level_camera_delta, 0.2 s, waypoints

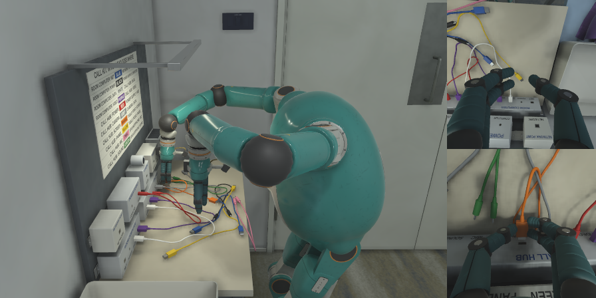R -238 634 1245, -8 100 -4, 4 -3 -100, 14, tips 0 -15 144, 12 17 146, -12 16 146. L -72 500 821, -4 100 0, -1 0 -100, 23, tips 0 20 145, 12 -20 146, -12 -19 147. Base. Camera 682, 0 38 93, 100 1 0

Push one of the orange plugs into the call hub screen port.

R496500500500499500486t500531482i500473487m500471486 L500500500500500500501t500500500i500500500m500500500 B500500500
